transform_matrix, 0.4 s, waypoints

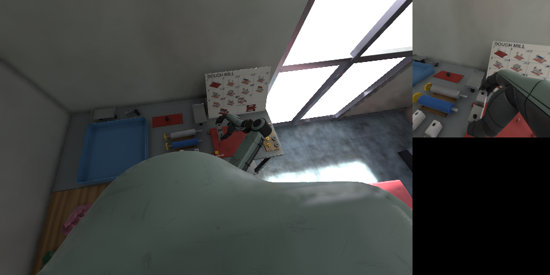R 479 -253 966, 8 53 -85, 98 -18 -2, 82, tips 20 6 149, 31 107 150, 9 107 150, -14 52 67. Base. Camera 89 -22 1751, 43 -15 -89, -34 -94 0
matrix: 0.159 0.984 0.082 0.479 0.832 -0.178 0.526 -0.253 0.532 -0.015 -0.847 0.966; gripper: 0.082; thumb: 0.020 0.006 0.149; index: 0.031 0.107 0.150; middle: 0.009 0.107 0.150; ring: -0.014 0.052 0.067
base: 0.000 0.000 0.000

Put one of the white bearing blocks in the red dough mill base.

matrix: 0.160 0.984 0.083 0.479 0.833 -0.180 0.523 -0.253 0.530 -0.014 -0.848 0.960; gripper: 0.067; thumb: 0.022 0.047 0.143; index: 0.029 0.087 0.149; middle: 0.008 0.087 0.147
